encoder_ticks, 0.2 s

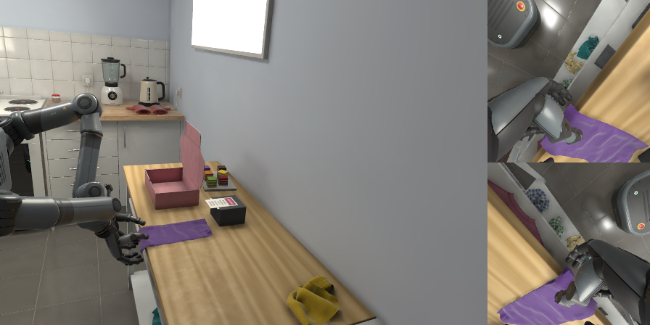R joints 78 61 -91 107 -123 42 53, 583 -70 794, 85 43 -29, -26 -14 -96, 63, tips 16 7 123, 27 86 124, 6 87 124, -16 87 121. L joints 109 39 -130 121 37 -49 -52, 562 34 795, 95 -9 -30, 29 -3 96, 63, tips 16 -6 124, 27 -86 125, 6 -86 125, -16 -87 121. Torso joints 538. Base. Camera 672 -1138 1478, 21 92 -32, 98 -19 9
2937,2748,1017,3269,650,2529,2647,63,16,7,123,27,86,124,6,87,124,-16,87,121,3284,2491,571,3426,2464,1492,1453,63,16,-6,124,27,-86,125,6,-86,125,-16,-87,121,538,0,0,2048

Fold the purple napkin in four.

2937,2743,1019,3267,645,2536,2658,63,17,7,123,27,87,124,6,87,124,-16,87,121,3284,2486,573,3422,2473,1488,1456,64,17,-6,124,28,-87,125,6,-87,125,-16,-87,121,538,0,0,2048
